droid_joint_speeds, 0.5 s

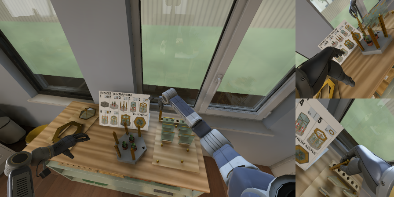R joints 18 56 -53 56 25 -63 28, 685 -159 207, -2 0 -100, 100 -3 -2, 4, tips 15 35 124, 25 53 126, 6 56 125, -10 43 56, -22 42 51. L joints 86 23 -51 84 72 -82 -75, 446 354 174, 26 -22 -94, -72 60 -34, 96, tips 15 12 123, 21 -106 124, 4 -106 125, -13 -107 122, -28 -104 102. Torso joints 732. Base. Camera 118 -7 802, 75 -7 -66, -9 -100 0

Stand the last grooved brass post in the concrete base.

[0.13, -0.13, -0.07, 0.42, 0.33, -0.15, -0.61, 1.00, 0.000, 0.000, 0.000, 0.000, 0.000, 0.000, 0.000, 0.000, 0.000, 0.000, 0.000, 0.000, 0.000, 0.000, 0.000, 0.00, 0.00, 0.00, 0.00, 0.00, 0.00, 0.00, 0.00, 0.000, 0.000, 0.000, 0.000, 0.000, 0.000, 0.000, 0.000, 0.000, 0.000, 0.000, 0.000, 0.000, 0.000, 0.000, 0.000, 0.000, 0.000, 0.000]
